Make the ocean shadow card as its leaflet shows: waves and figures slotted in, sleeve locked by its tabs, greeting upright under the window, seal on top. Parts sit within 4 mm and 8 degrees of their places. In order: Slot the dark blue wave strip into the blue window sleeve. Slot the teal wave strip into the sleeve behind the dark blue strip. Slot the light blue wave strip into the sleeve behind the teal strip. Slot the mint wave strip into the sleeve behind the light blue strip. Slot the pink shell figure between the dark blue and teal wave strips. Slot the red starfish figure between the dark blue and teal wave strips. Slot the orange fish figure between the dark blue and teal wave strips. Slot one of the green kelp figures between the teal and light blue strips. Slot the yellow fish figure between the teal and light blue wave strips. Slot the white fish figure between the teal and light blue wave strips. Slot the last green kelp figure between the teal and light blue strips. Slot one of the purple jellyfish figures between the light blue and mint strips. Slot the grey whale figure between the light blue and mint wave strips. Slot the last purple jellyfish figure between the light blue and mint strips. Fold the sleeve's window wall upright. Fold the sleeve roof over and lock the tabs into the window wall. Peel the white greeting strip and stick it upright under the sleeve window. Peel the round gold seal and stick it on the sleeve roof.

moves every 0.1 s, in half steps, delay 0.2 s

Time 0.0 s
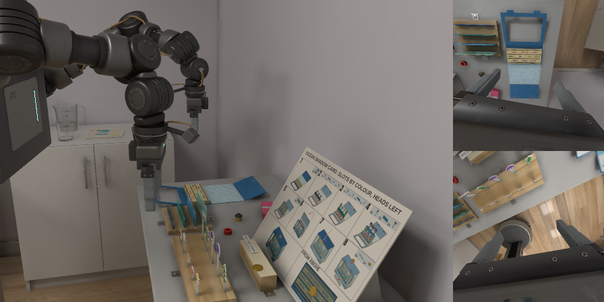C518 R461593463500600500504500400110e412509428 L474596602500600500496500600110e422513635

hold
R500496500 L500496500
R500486500e500488500 L500488500e500488500
R500474500e500474500 L500474500e500474500
R498462500e500462500 L498462500e500462500
R498452500e498456500 L498452500e498456500
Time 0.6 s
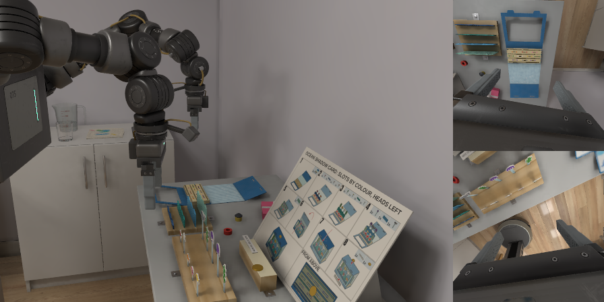C518 R462591463500600500504500400110e412508428 L474594602500600500496500600110e422512635

R498448500e498454502 L498448500e498454498
R500452500e498456502 L500452500e500456498
R500458500e500458500 L500458500e500458500
R500458500e502458500 L500458500e500458500
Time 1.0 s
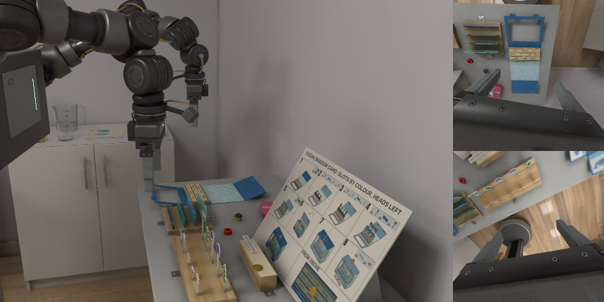C518 R461582463500600500504500400110e411499428 L473584602500600500496500600110e421503635

R500458500e500458500 L500458500e500458500
R500460500e500458500 L500460500e500458500
R500460500e500458500 L500460500e500458500
R500458500e500458500 L500458500e500458500
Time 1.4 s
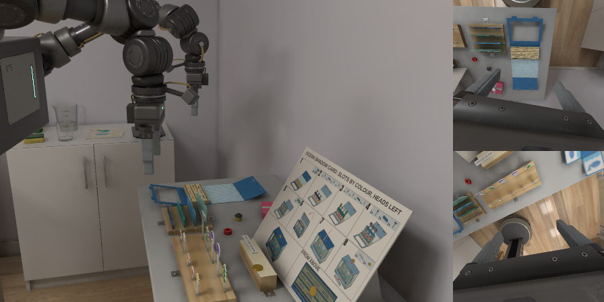C518 R461573463500600500504500400110e411491428 L474575602500600500496500600110e421494635

R500458500e500458500 L500458500e500458500
R500456500e500458500 L500456500e500458500
R498458500e500458500 L498458500e500458502
R498458500e500458500 L498458500e500458502
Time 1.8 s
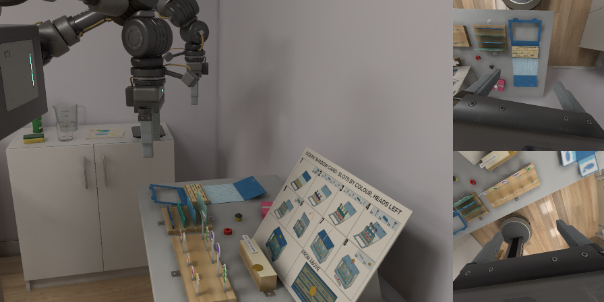C518 R461564463500600500504500400110e411482428 L474567602500600500496500600110e422486635

R500458500e500458500 L500458500e500458500
R500460500e502460500 L500460500e502460500
R500470500e504464498 L500470500e504464502
R500484500e504478498 L500484500e502478502
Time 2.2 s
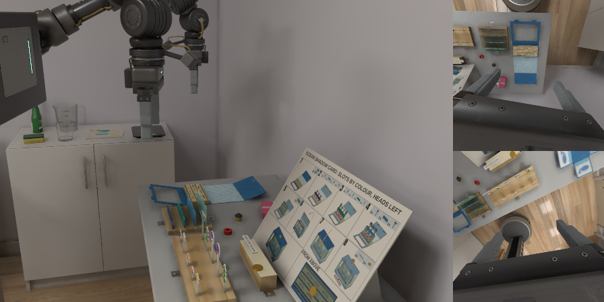C518 R461555463500600500504500400110e411473428 L474558602500600500496500600110e421477635

hold
hold
hold
hold
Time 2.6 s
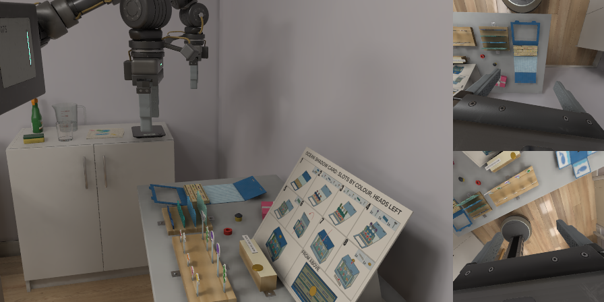C518 R461553463500600500504500400110e412468428 L474555602500600500496500600110e422472635

hold
B503500505
B512500519
R502500504 L502500504 B523501537
B529501547
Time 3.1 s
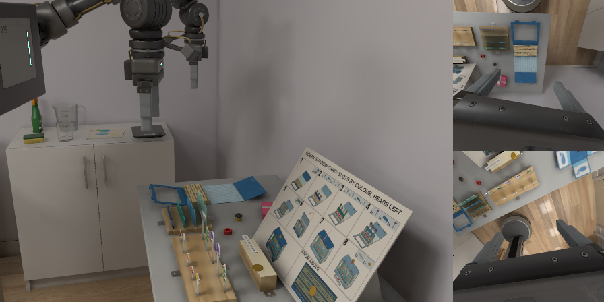C518 R462552463500600500504500400110e413468428 L473555603500600500495500600110e422472635

L511510511 B528501545
B520501531
B510500516
B508500515
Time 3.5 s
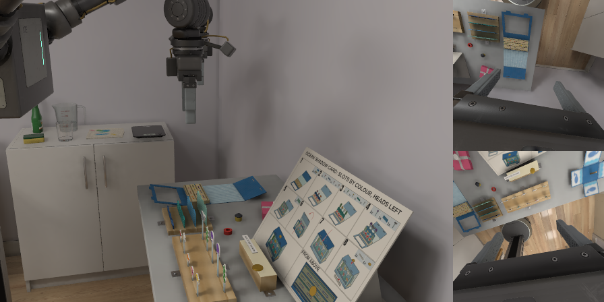C518 R482553482500600500517500401110e437468441 L477555622500600500483500599110e421472647

B515501530
B523501545
L509508513 B525501547
R524510522 B520501537
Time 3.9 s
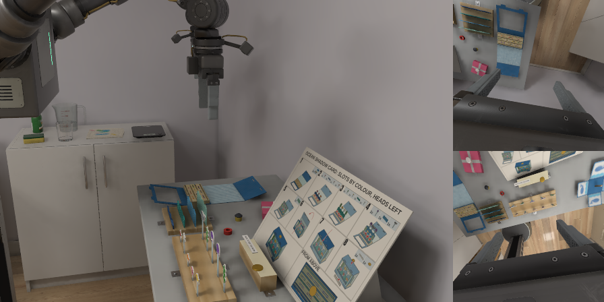C518 R490552491500600501523501403110e449468448 L474554630500600501477500597110e418472654

B512500521
B506500513
R474490474 B506500523
B509501540
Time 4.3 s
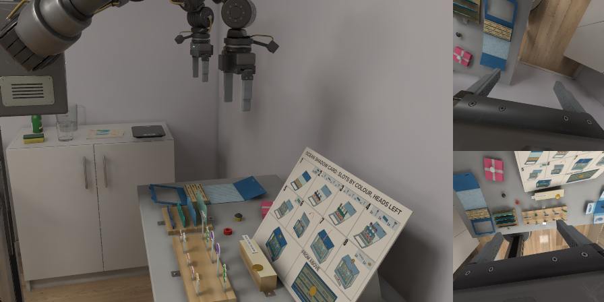C518 R507553515499600499534499406110e467468464 L476557651499600499466501594110e414472664

R478492498 B511501548
B510501543
B508501527
hold
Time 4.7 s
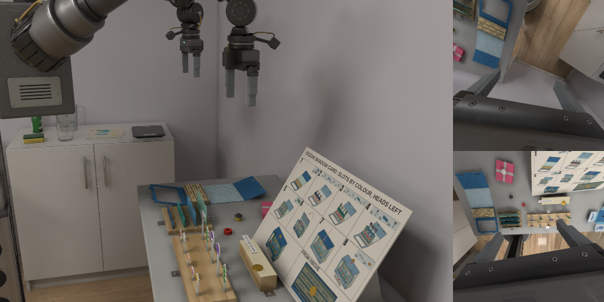C518 R508551526501600501543501410110e478468476 L464552659501600501457499590110e404471672

R513508487 L517500487
hold
hold
R480490498
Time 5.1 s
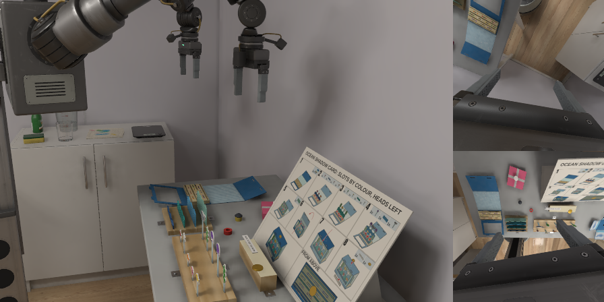C518 R516554539499600499548500412110e484468485 L465557670499600499452500588110e402472675

hold
hold
hold
hold
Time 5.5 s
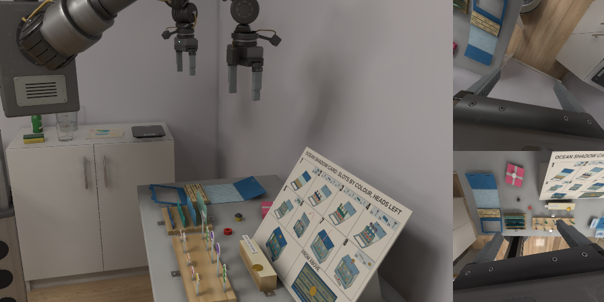C518 R511551536501600500547500412110e483468484 L461554667501600500452500588110e402472674

hold
R476512498500490498460 L485504491496516498460
R462534507500480500460 L481522491490534497460
R455556514500472500460 L481542491484554495460
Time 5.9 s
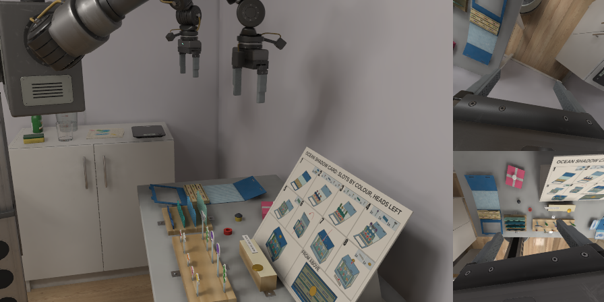C518 R514553537500600500547500412110e484468484 L464555667500600500452500588110e402472674

R453568512500468500460 L483550485479568492460
R447574510500464500460 L478554480477576488460e469528543
R442572507500464500460e522546502 L474550474479576486460
R438568505502462500467 L472550474478576482500
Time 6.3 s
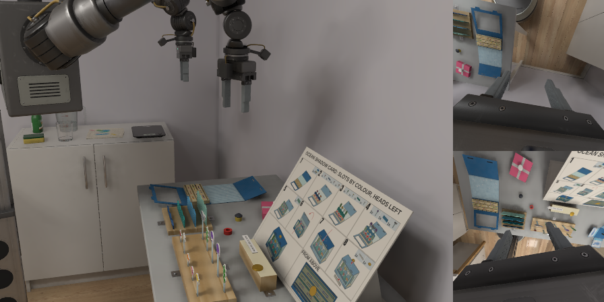C518 R505563538500600500563500422063e486473483 L459562665501599489486511598065e398476681

R440568507502464500500 L472550476478576478500
R443572509500464502500 L474552478478576476500
R445572510500464502500 L476552480480574474500e477552536
R445570512500464500500 L474552480480572470500
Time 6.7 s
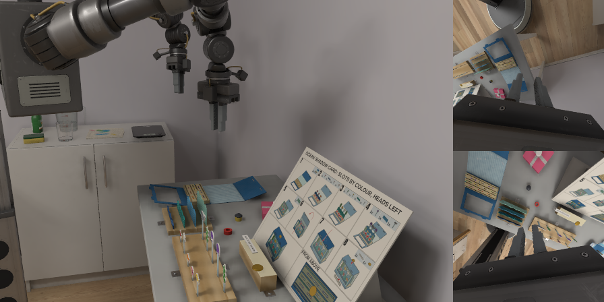C518 R492578540501600500581500441016e490482484 L454573660503596473541523588025e392483688

R443570511500464500500 L474550480479572466500
R443570509500464500500 L472550478481570461500e474554528
R442572507500462500500e517570535 L474550476481570459500e478558528
R442572507502462500500e515578537 L476550478481568457500e481552520
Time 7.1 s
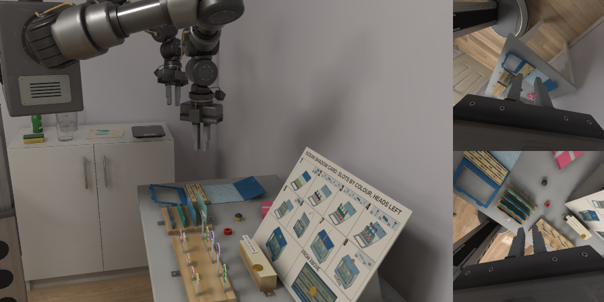C518 R481593542500600500593500464016e494491492 L449584655504590457584520551025e388493695

R444572508502464500500 L476550480482566453500e478552520
R444570508500464500500 L474550480482562451500e474562520
R444572508500464500500 L472550478482562447500e477558516
R448574508500464500500 L474548480484560445500e483552509
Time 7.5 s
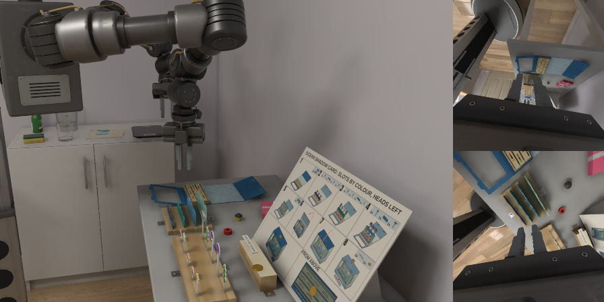C518 R469608544500600501600500490016e497506500 L444594651506582442600495503025e383504700

R460580507500466500500 L474548480483558443500e483558509
R476586502500472500500e493592511 L474548478483556441500
R488588499500482500500e489598489 L476548478483552441500
R496580498500492500500 L478544480485546443500e490556501
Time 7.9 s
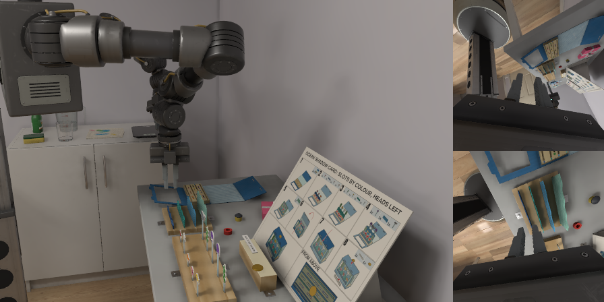C518 R459623546500600500599500516016e497521511 L438604647507571430583457465025e379516702

R500568498 L480538481488538449500e486550499
R500550500 L483528489491528461500e490536499
R500534500502500500500 L488518495494518474500
R500516500 L494510498497508486500
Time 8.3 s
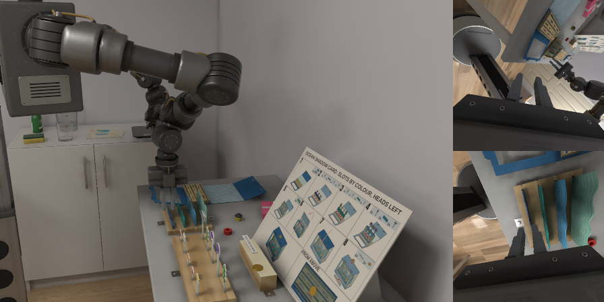C518 R457640545500600500597500525016e495538509 L434614642508559420545426450025e377527703

hold
R500500500
hold
hold
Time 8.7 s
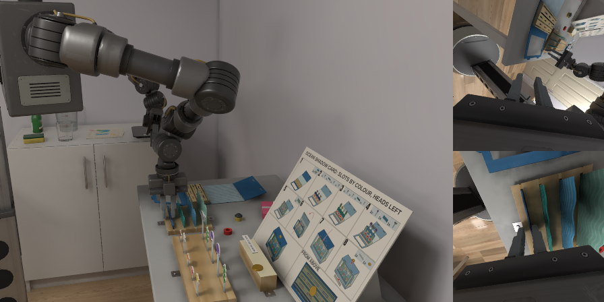C518 R457645545500600501597500525016e494541508 L432616642509556418531420449025e376530702

hold
R502500504500500500484
R504502506
hold
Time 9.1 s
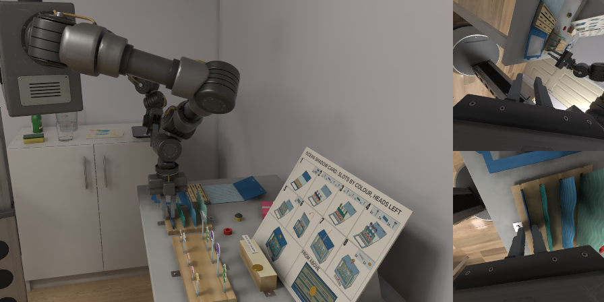C518 R457645546500600501597500525016e494541508 L432616642509556418531420449025e376530702

hold
hold
R496498498 L500500498
R496482498
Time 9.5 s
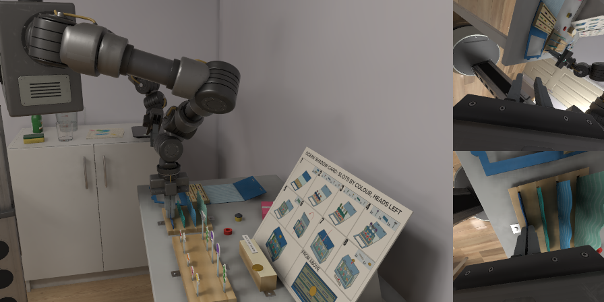C518 R458645546500600501597500525002e494541509 L432616642509556418531420449025e376530702

R496464500
R498454506
R504454520
R504460550
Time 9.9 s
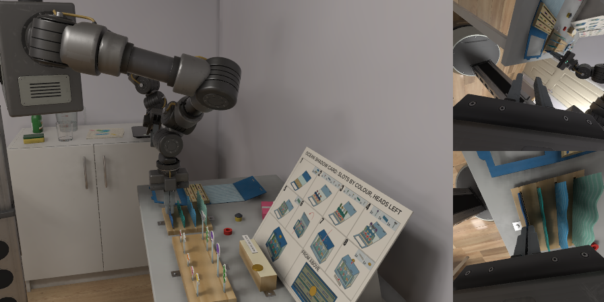C518 R458641547500600501597500525002e495539509 L432616641509556418531420449025e376530702

R505468582
R504478600 L498500502
R500486606e478486596 L498500502
R502496606
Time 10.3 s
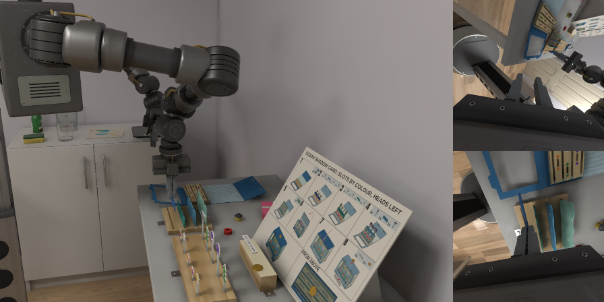C518 R459633559500600501597500525002e495533517 L432616641509556418531420449025e376530702

R508502606
R520512601
R530518594
R532526574
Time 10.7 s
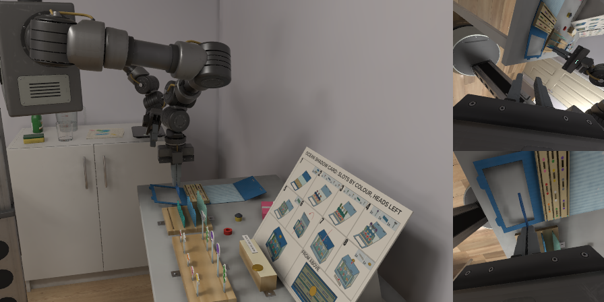C518 R460632581499600500597500525002e490531535 L432616642509556418531420449025e376530702

R530532552
R520534526500498498500
R509528509
R500516500
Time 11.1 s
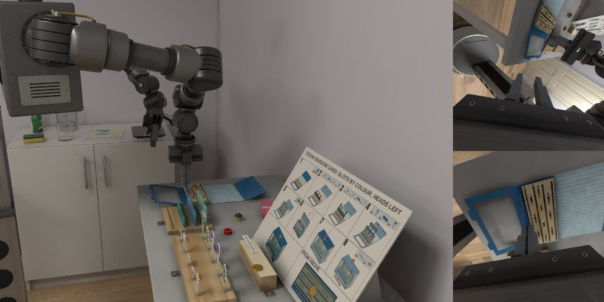C518 R467638595499600500597501525002e484535546 L432616642509556418531420449025e376530702

R500506498
hold
hold
R500500500
R502502500
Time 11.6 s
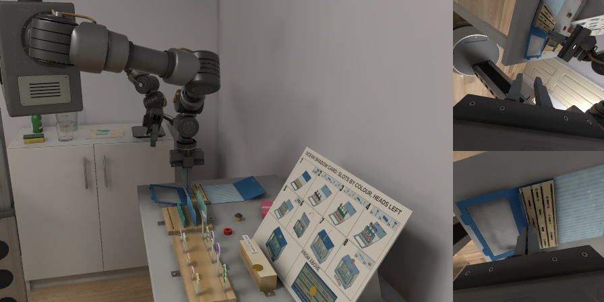C518 R467641595500600500597500525002e483538547 L432616642509556418531420449025e376530702

R504504500500502500500
R502504500
R500506500
R500508500e498500502
R500510500e496500506
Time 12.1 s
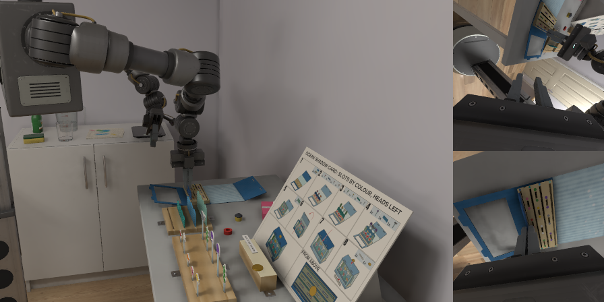C518 R468642595500600500597500525002e483538547 L432616642509556418531420449025e376530702

R500510500
R500500500
hold
hold
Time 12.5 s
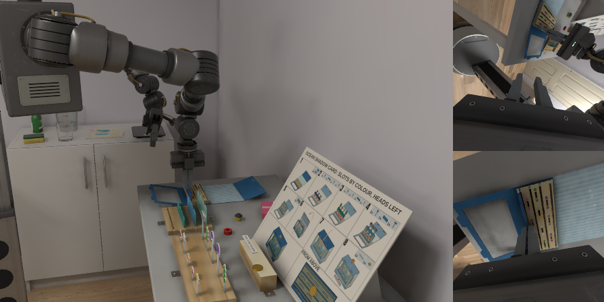C518 R468643595500600500597500524002e482538548 L432616641509556418531420449025e376530702

hold
hold
hold
R500496500
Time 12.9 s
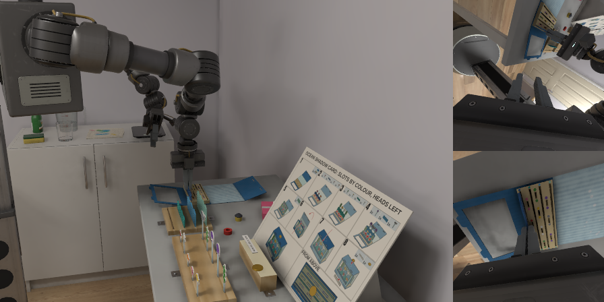C518 R468643595500600500597500525002e482538548 L432616642509556418531420449025e376530702

R500494500
hold
hold
hold
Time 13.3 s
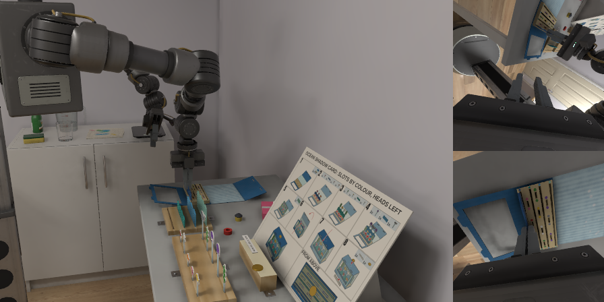C518 R468642595500600500597500525002e482537548 L432616642509556418531420449025e376530702

R500500502
R499500508
R497502508
R498504504
R500508500
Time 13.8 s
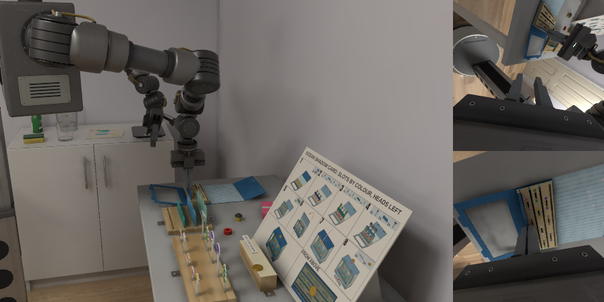C518 R468642596500600500597500525002e482537548 L432616642509556418531420449025e376530702

R500508500
R500510500
R500514500
R500500500
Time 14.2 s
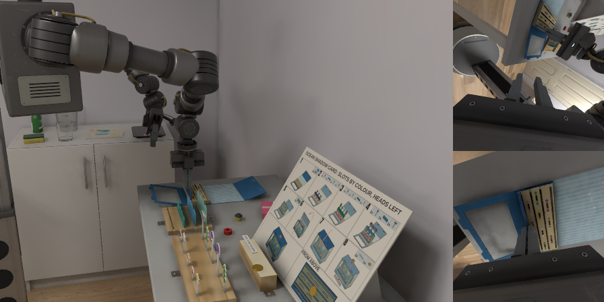C518 R467643597500600500597500525002e482538549 L432616642509556418531420449025e376530702

hold
hold
hold
hold
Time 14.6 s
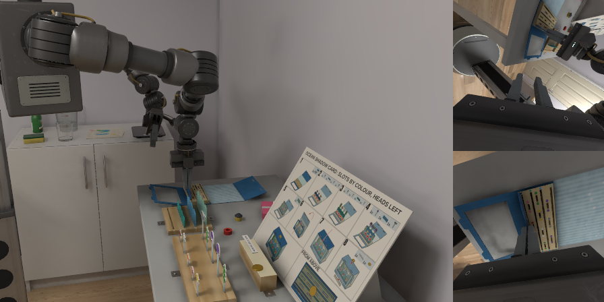C518 R467643597500600500597500525002e482538549 L432616642509556418531420449025e376530702

hold
R500496500
R500494500
hold
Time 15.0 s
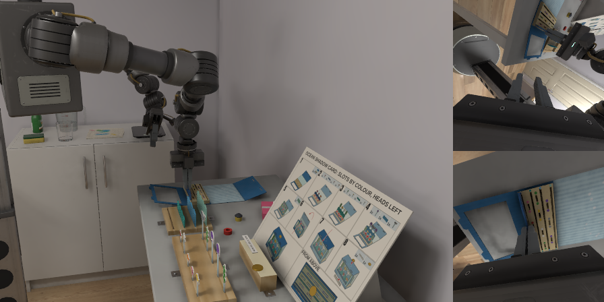C518 R467643597500600500597500525002e482538549 L432616641509556418531420449025e376530702

R500498498
hold
hold
hold
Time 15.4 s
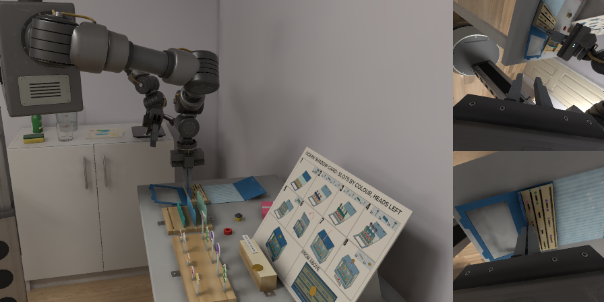C518 R467642597500600500597500525002e482538549 L432616642509556418531420449025e376530702

R502500498
R504500494500498500500
R504502494
R502504496
R500508498
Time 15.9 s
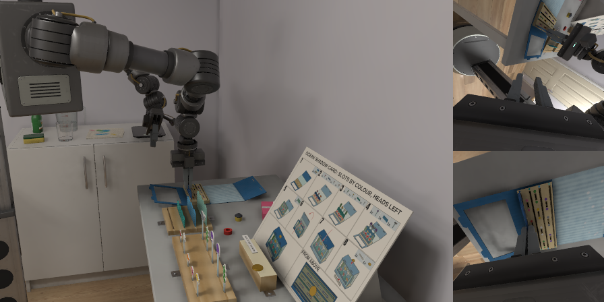C518 R468642596500600500597500525002e482538548 L432616642509556418531420449025e376530702

R500510500
R498510500
R500510500
R500510500
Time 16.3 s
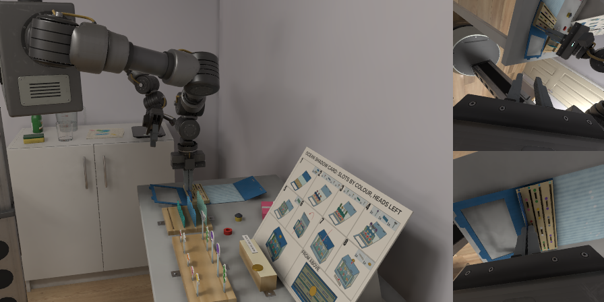C518 R468644596500600500597500525002e482539548 L432616642509556418531420449025e376530702

R500508500
R498506498
hold
hold
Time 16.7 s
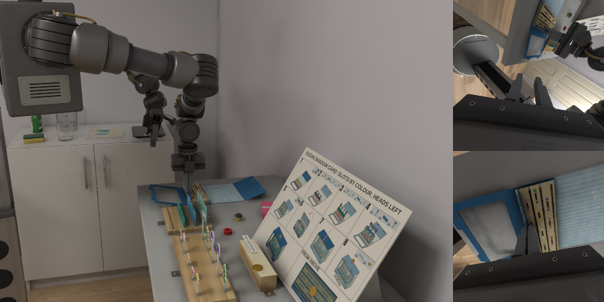C518 R468645596500600500597500525002e481540548 L432616642509556418531420449025e376530702

R500500500
hold
hold
hold
R500500500500500500511
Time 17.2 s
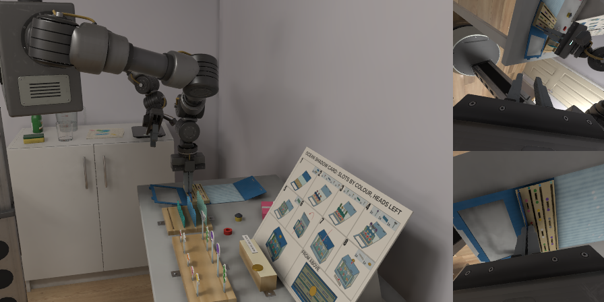C518 R468645596500600500597500525002e481540548 L432616642509556418531420449025e376530702

hold
hold
hold
hold
hold
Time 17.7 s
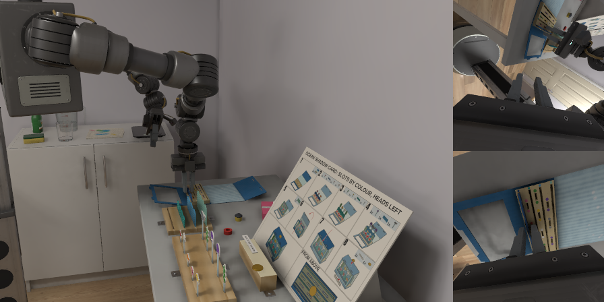C518 R468645596500600500597500525013e481540548 L432616642509556418531420449025e376530702

R500494498
R498478496
R497462482
R490452455
R490450425
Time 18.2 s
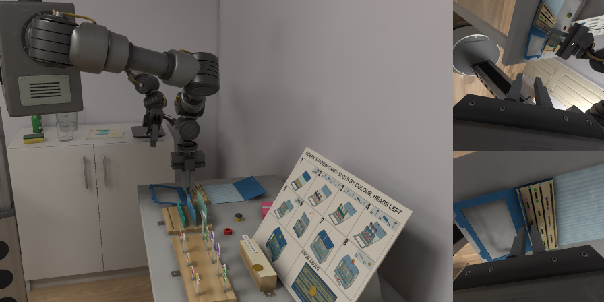C518 R468642595500600500597500525013e482539548 L432616642509556418531420449025e376530702

R490460402
R495472388e541472410
R499486384
R501498386
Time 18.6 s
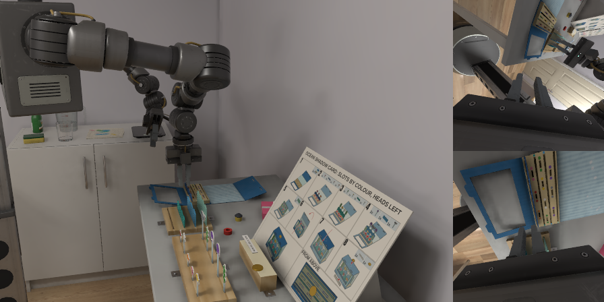C518 R466633579500600500597499525013e489533536 L432616642509556418531420449025e376530702

R501512392
R502524404
R503532432
R501536460
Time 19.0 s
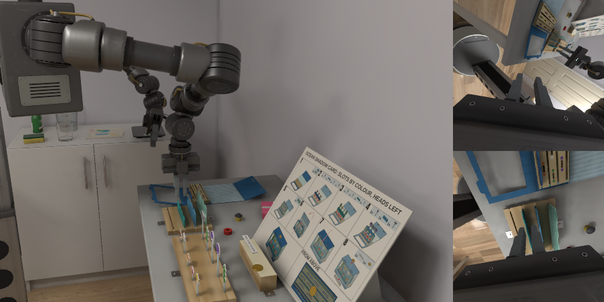C518 R466634556500600500597500525013e495531516 L432616642509556418531420449025e376530702

R501534486e497520488
R500528498e496516502
hold
R500504500
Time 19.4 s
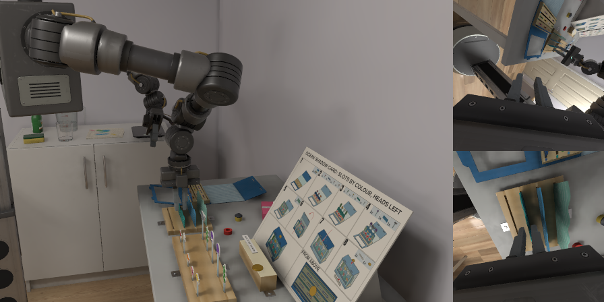C518 R466641548500600500597500525013e495536507 L432616641509556418531420449025e376530702

hold
hold
R500500500500500500487
hold
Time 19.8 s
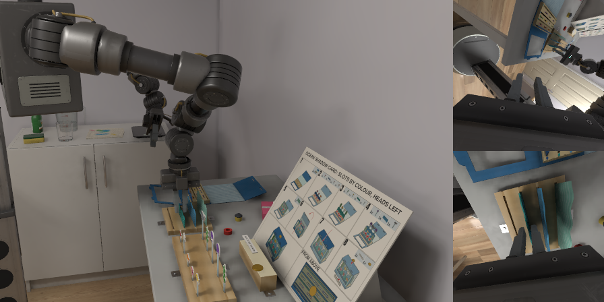C518 R466642548500600500597500525013e495537507 L432616641509556418531420449025e376530702

hold
hold
hold
R498484500
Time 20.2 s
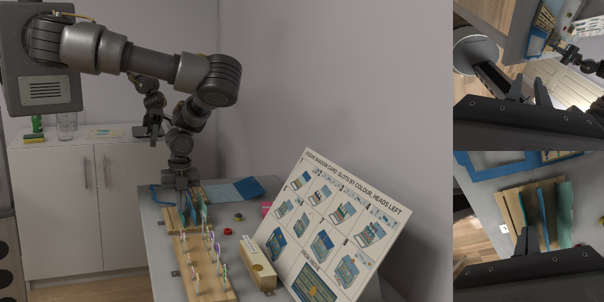C518 R466642549500600500597500525002e495537507 L432616642509556418531420449025e376530702

R498466500
R498456506
R499456516
R500456544
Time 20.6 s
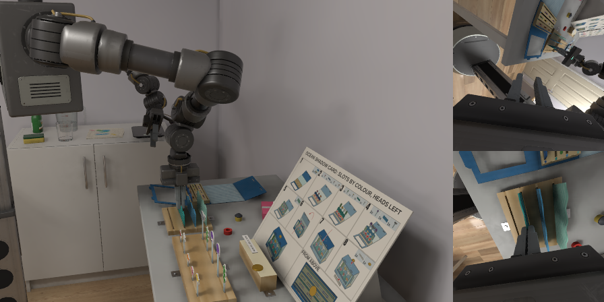C518 R466638549500600500597500525002e496535507 L432616642509556418531420449025e376530702

R500456572
R501462592e492468581
R506470602e487470585
R508482606
